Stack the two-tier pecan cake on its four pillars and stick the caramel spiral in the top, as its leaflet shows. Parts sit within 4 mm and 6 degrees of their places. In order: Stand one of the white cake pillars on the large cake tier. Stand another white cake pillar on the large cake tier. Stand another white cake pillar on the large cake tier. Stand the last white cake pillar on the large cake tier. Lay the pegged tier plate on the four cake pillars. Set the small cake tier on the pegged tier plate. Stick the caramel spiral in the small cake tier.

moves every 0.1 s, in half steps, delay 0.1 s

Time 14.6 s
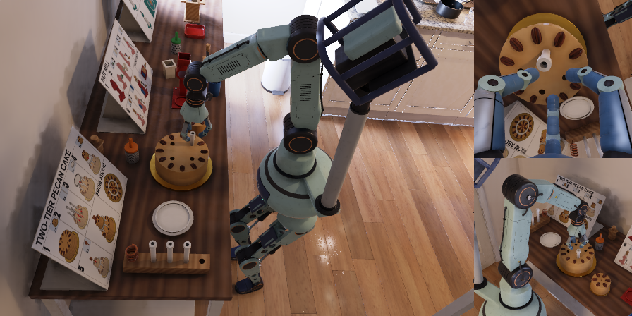C548 R489746496500600500549500413045t500468646i526515646m474515646e562636493

R506498401
R507502396
R505502397t500501500
R506502399
R507504396
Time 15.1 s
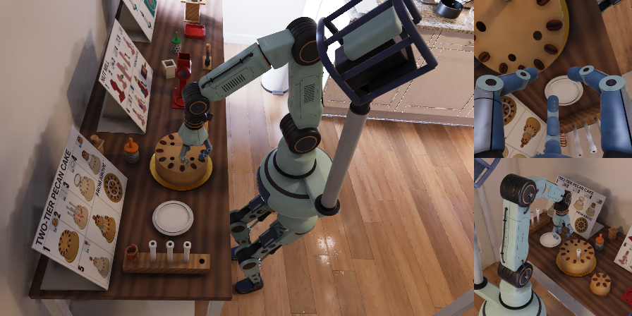C548 R490745469500600501549501413046t500468646i527515646m473516646e562636490

R506504395
R506504395498500501500
R507502396
R507504396
R507504396
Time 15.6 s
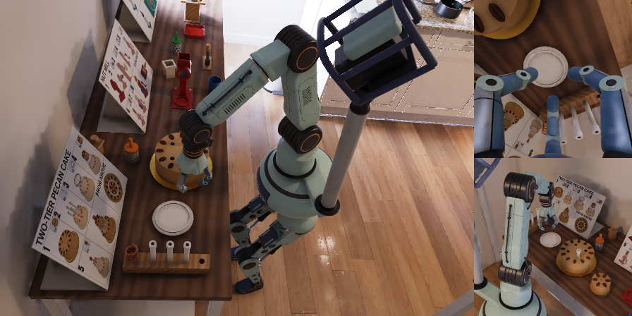C548 R492746441500600501548501413046t500469646i527515646m473516646e555639483

R506504395
R506504395
R507504396
R505502397
R505502402
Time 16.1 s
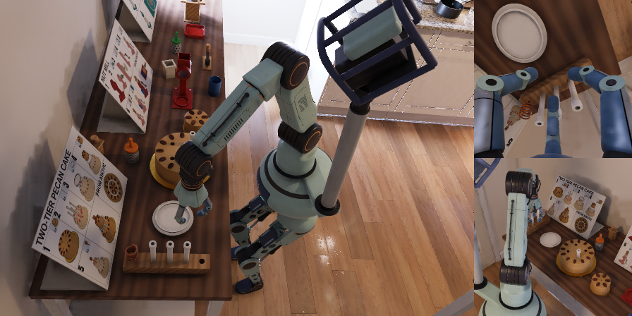C548 R494746412500600501549501413046t500469646i527515646m473516646e548644471

R505504412
R506504427
R504502449
R502500467
R501500485
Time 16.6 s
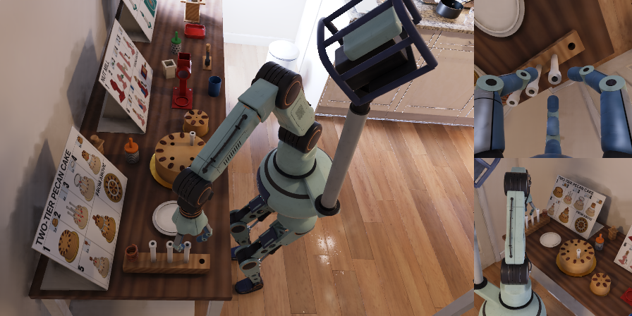C548 R495747393500600501549501413046t500469646i527515646m473516646e543651458

hold
hold
hold
R500514500t500504500i496498500m504498500
R500528500
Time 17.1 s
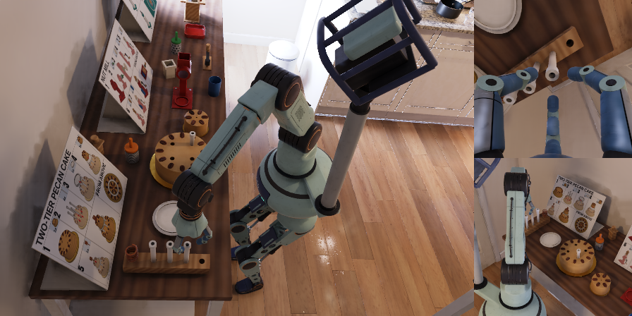C548 R495747392500600500549500413046t500469646i527515646m473516646e543652457

R500532500t500504500i496498500m504498500
R500528500t500504500i496498500m504498500
R500522500t500504500i496498500m504498500
R500516500t500504500i496498500m504498500
Rt500504500i496498500m504497500
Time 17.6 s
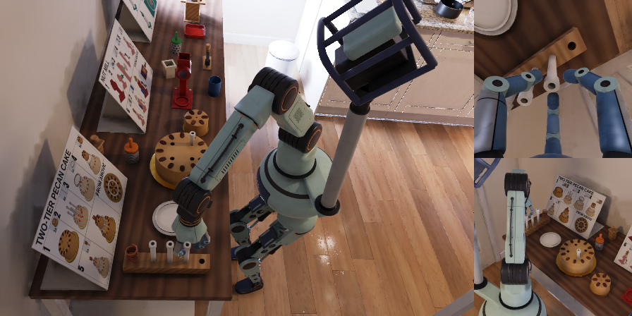C548 R495754392500600500549500413032t500476646i521512646m479512646e541654455

Rt500504500i496498500m504497500
Rt500504500i496498500m504497500
Rt500504500i496498500m504498500
Rt500504500i496498500m504498500
Rt500504500i496498500m504498500
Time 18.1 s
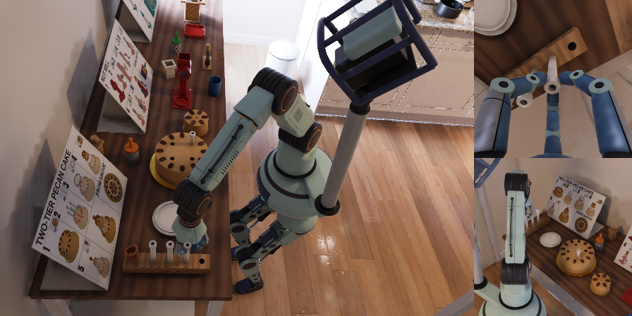C548 R495755392500600500549500413020t500482646i515509647m485509647e541654455

Rt500500499i499499499m501499499
R500496500t500504498i493496496m507496496
R498476501t500509495i487492492m513492492
R499450503t500513494i484491491m516491491
R498426511i486492492
R495420526m514491492
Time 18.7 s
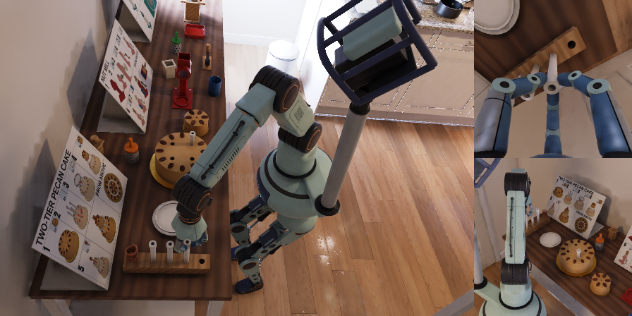C548 R495749392500600500549500413015t500483646i513508646m487508646e542652456

R487436554
R480462581
R477478595
R477488601
R478492599
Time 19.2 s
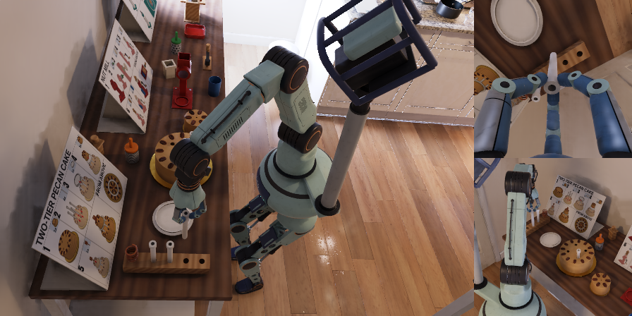C548 R491735409500600500549499413015t500483646i513508645m487508646e548645469

R476492599
R476492599
R477492601
R478492599
R477492601
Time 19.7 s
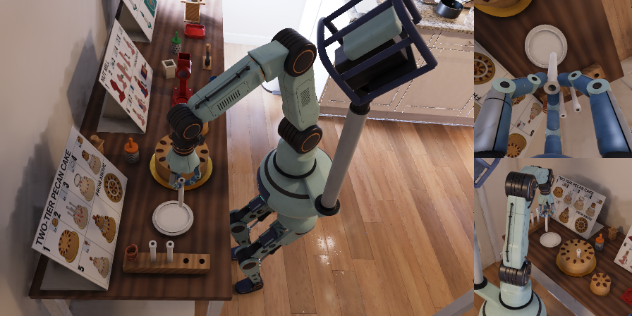C548 R485733436500600499549499413015t500483646i513508645m487508646e553640482

R475492602
R476492599
R476490599
R476490599
R476492599i487491492m513490492
